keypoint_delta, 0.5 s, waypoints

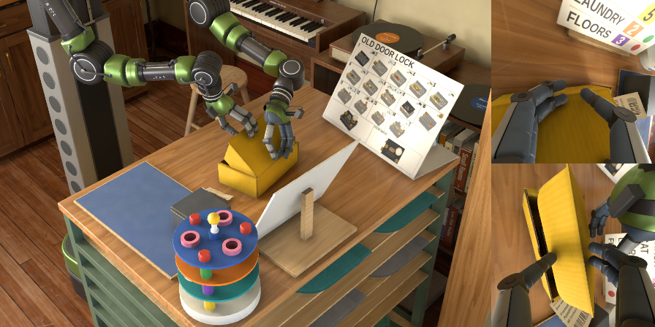R -39 1027 1513, 62 77 -16, 60 -59 -55, 48, tips 0 -34 145, 12 31 147, -12 31 146. L 54 1062 1456, 0 86 -51, -65 -38 -65, 19, tips 0 19 146, 12 -18 146, -12 -15 145. Base. Camera 1160, -2 60 80, 100 4 0

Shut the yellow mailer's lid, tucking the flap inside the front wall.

R506522495488504509487518510t500502500i500500500m500500500 L496505502495497497502502504t500500500i500500500m500491503 B500500500
